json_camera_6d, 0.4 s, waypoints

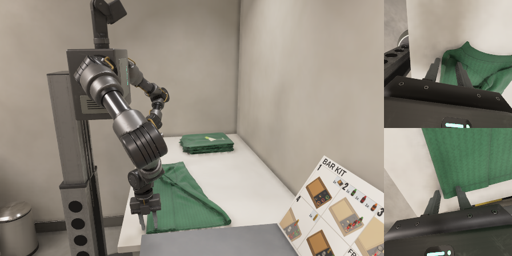R -164 376 1042, 10 95 29, 99 -13 8, 38. L -254 216 1608, 10 95 28, 99 -13 7, 38. Base. Camera 1470, -2 -96 -27
{"right": {"position": [-0.164, 0.376, 1.042], "rotation": [-0.114, -0.274, 0.955, 0.988, -0.130, 0.080], "gripper": 0.038}, "left": {"position": [-0.254, 0.216, 1.608], "rotation": [-0.107, -0.274, 0.956, 0.989, -0.126, 0.074], "gripper": 0.038}, "base": [0.000, 0.000, 0.000]}

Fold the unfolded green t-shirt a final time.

{"right": {"position": [-0.163, 0.386, 1.045], "rotation": [-0.114, -0.275, 0.955, 0.988, -0.131, 0.081], "gripper": 0.042}, "left": {"position": [-0.255, 0.225, 1.609], "rotation": [-0.107, -0.273, 0.956, 0.989, -0.126, 0.074], "gripper": 0.038}, "base": [0.000, 0.000, 0.000]}
